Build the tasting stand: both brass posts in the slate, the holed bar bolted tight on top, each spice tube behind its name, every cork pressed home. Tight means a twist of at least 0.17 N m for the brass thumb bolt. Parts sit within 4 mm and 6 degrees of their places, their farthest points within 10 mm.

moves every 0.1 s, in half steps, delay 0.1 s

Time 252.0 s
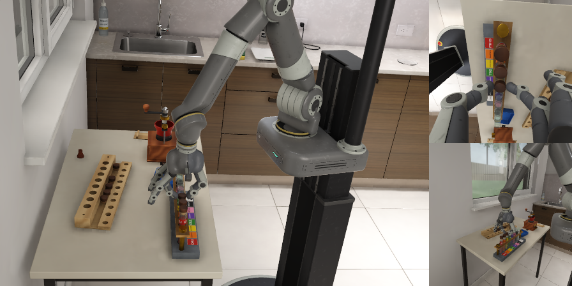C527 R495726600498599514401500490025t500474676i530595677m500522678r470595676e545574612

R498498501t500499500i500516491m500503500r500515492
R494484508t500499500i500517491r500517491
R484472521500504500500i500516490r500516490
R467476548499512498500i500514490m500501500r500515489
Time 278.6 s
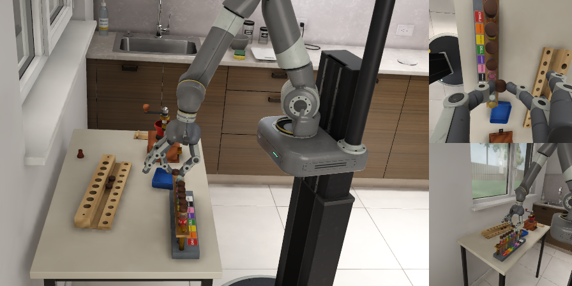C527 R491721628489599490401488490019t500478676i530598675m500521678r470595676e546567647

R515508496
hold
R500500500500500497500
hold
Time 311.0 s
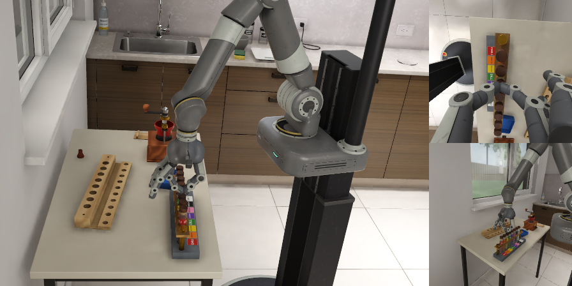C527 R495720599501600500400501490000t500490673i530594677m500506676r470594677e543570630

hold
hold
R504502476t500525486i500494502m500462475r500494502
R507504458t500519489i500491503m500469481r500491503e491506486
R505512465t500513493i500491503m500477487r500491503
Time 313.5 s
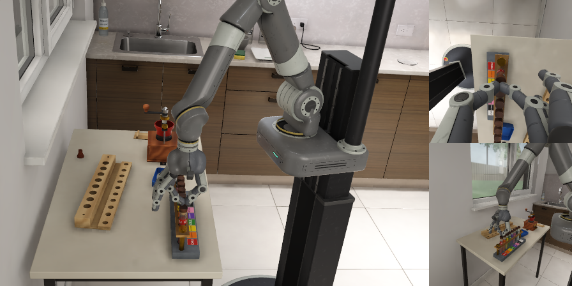C527 R497721584501600500400501490000t500488675i530584680m500505676r470584680e540572624

R500530500t500498499i500507497m500502500r500507498
R501530502t500506497i500520492m500494498r500519493
R501528502t500520491i500523491m500477488r500522491
R501516502t500531484i500513494m500462475r500513494
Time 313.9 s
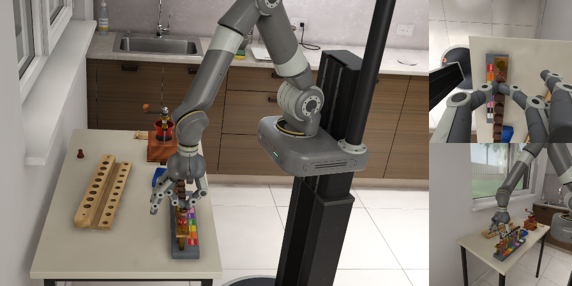C527 R497724583500600500400500490000t500486674i530594676m500504673r470593677e538574622

R503498503t500532482i500502499m500459472r500502499
R500486503t500531483i500496502m500458472r500496502
R498480501i500495503r500495503
R501482502t500531483i500496502m500457470r500496502
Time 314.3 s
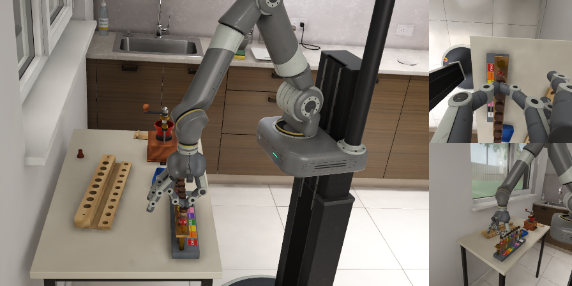C527 R497722583501600500400501490000t500488674i530599674m500504675r470599674e539573623

Ri500497501r500497501
Rt500532482i500498501
hold
Rt500532482m500456469
Rt500529483i500496502m500459472r500496502
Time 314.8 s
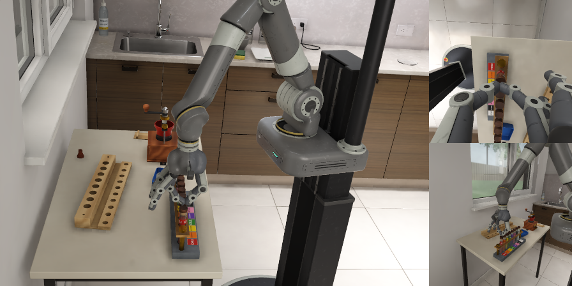C527 R497720584501600500400501490000t500489674i530595676m500505675r470595676e541572624

Rt500524487i500492503m500466478r500491503
R500498500t500518490i500491504m500474484r500491503
Rt500512493i500491503m500482490r500491503
Rt500506496i500491503m500490495r500492503
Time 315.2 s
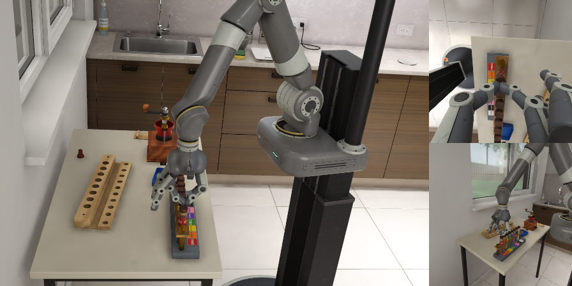C527 R497720584501600500400501490000t500488675i530587680m500505676r470586679e541572624

Rt500501499m500499500r500493502
Rt500499499i500507497m500502501r500507498
R500498500i500514494m500503501r500514495
R500486500t500492501i500518493m500511502r500517493
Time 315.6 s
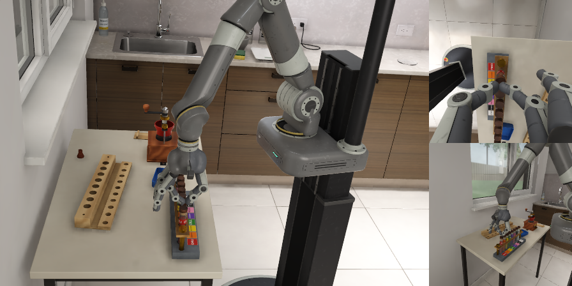C527 R497720584501600500400501490000t500485675i530585680m500507676r470585680e541572624

R500474500t500478502i500522489m500526503r500523489
R504456502t500470501i500523486m500534501r500530482
R505442503i500516490m500526500r500522486
R508432506i500514490m500514499r500514489
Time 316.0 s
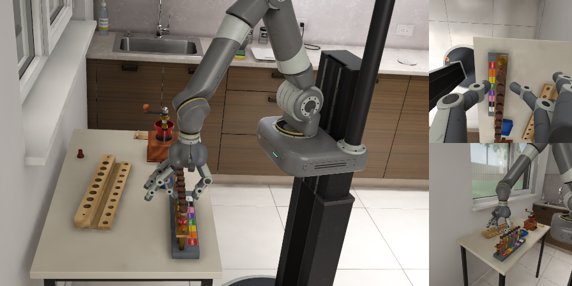C527 R498711584500600500400500490055t500460676i530614665m500539679r470619662e548568627

R512428508t500495500i500509493m500504500
R522432513i500508494
R531440521m500499500
R537454526t500501500
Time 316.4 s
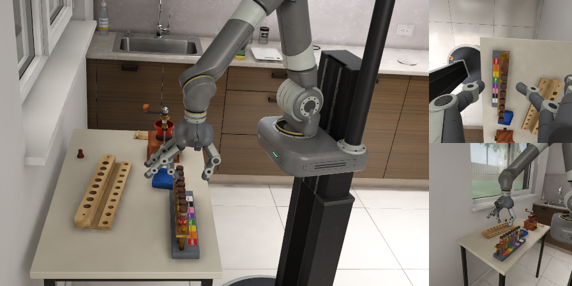C527 R501697586500600500400500490064t500455676i530624657m500543679r470624657e558564632

R540470526
R532486523
R520494515t500501500m500499500
R508498506t500502500m500498500
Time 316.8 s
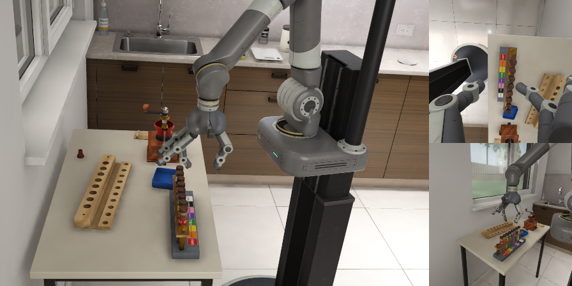C527 R509691591500600500400500490063t500456676i530625657m500542679r470625657e571561637

hold
Rt500501500
R500500500
hold
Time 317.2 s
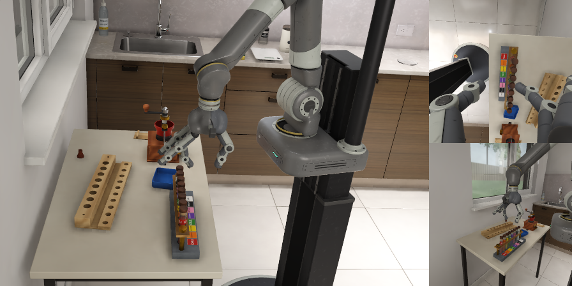C527 R510691592501600500400501490060t500457676i530625657m500541679r470625657e572561638

hold
hold
hold
hold
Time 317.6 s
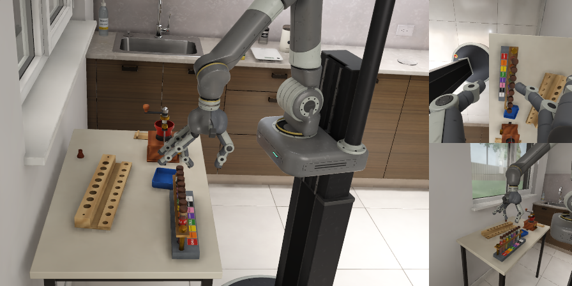C527 R510691592501600500400501490060t500457676i530625657m500541679r470625657e572561638

hold
hold
hold
hold
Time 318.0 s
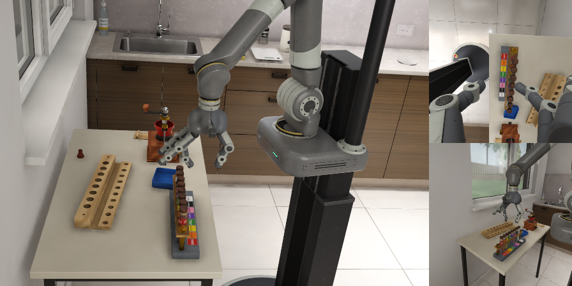C527 R510691592501600500400501490060t500457676i530625657m500541679r470625657e572561638

done
